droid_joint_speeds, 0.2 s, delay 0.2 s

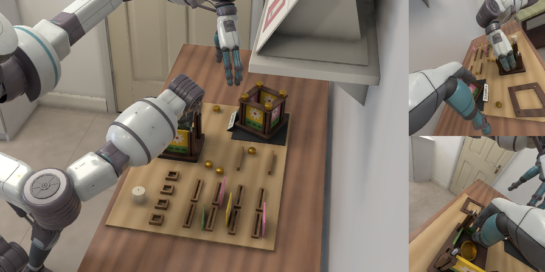R joints 123 5 -76 85 110 -70 -33, 621 304 62, -5 4 -100, -36 93 6, 0, tips 21 49 153, 33 69 154, 9 67 154. L joints 24 102 25 98 125 -68 -33, 652 514 166, 0 -2 -100, -72 70 -1, 119, tips 21 14 152, 30 -130 154, 6 -130 154. Torso joints 284. Base. Camera 1351 -858 1114, -39 68 -62, 87 49 0

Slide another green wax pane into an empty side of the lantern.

[0.00, 0.00, 0.00, 0.00, 0.00, 0.00, 0.00, 1.00, 0.000, -0.046, 0.013, 0.005, 0.027, 0.009, 0.001, 0.025, 0.010, -0.01, 0.01, 0.00, -0.01, 0.01, 0.00, -0.01, 0.00, 0.000, 0.000, 0.000, 0.000, 0.000, 0.000, 0.000, 0.000, 0.000, 0.000, 0.000, 0.000, 0.00]
